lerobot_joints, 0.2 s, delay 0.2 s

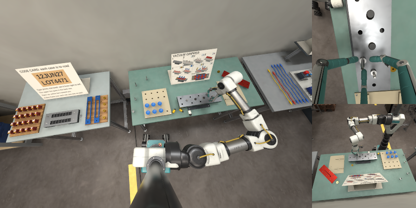R joints 98 81 -84 112 94 -98 56, 485 -484 113, -1 0 -100, 91 -42 -1, 32, tips 0 -23 199, 19 11 199, -19 11 199. Torso joints 299. Base. Camera 98 -10 958, 36 1 -93, 1 -100 -1
{"j1.pos": 97.8, "j2.pos": 81.1, "j3.pos": -84.4, "j4.pos": 112.3, "j5.pos": 93.7, "j6.pos": -98.4, "j7.pos": 56.4, "grip.pos": 19, "thumb_x.pos": 0.0, "thumb_y.pos": -22.9, "thumb_z.pos": 199.0, "index_x.pos": 19.3, "index_y.pos": 11.4, "index_z.pos": 199.4, "middle_x.pos": -19.3, "middle_y.pos": 11.3, "middle_z.pos": 199.2, "t1.pos": 299.3, "forward.pos": 0.0, "left.pos": 0.0, "turn_left.pos": 0.0}

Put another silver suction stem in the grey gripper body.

{"j1.pos": 101.6, "j2.pos": 71.6, "j3.pos": -85.0, "j4.pos": 111.8, "j5.pos": 96.6, "j6.pos": -100.6, "j7.pos": 66.3, "grip.pos": 20, "thumb_x.pos": 0.0, "thumb_y.pos": -23.9, "thumb_z.pos": 199.0, "index_x.pos": 20.3, "index_y.pos": 12.4, "index_z.pos": 199.4, "middle_x.pos": -20.3, "middle_y.pos": 12.3, "middle_z.pos": 199.2, "t1.pos": 298.8, "forward.pos": 0.0, "left.pos": -0.1, "turn_left.pos": 0.0}
